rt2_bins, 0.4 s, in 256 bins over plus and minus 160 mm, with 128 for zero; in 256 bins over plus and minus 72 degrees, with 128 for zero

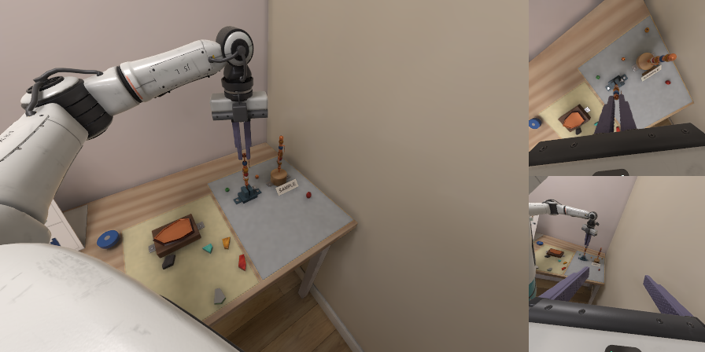R 279 -335 488, 67 66 -34, 74 -62 26, 128. L 515 298 191, 0 0 -100, 56 -83 0, 11. Base. Head 28 43. Camera 144 38 520, 65 34 -68, 46 -89 0

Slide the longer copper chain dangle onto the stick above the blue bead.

0 128 128 128 128 128 128 0 128 128 116 128 128 128 205 128 128 128 128 128
